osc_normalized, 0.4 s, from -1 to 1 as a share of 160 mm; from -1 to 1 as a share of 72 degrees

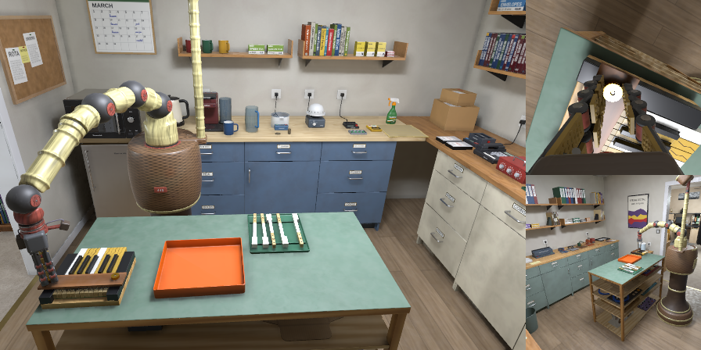R 810 -244 91, -1 0 -100, -89 -45 1, 22. Base. Camera 1715 334 853, -90 10 -42, 10 100 2

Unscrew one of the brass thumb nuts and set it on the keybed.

[0.001, 0.002, 0.001, 0.007, 0.001, 0.712, 0.75, 0.000, 0.000, 0.000]
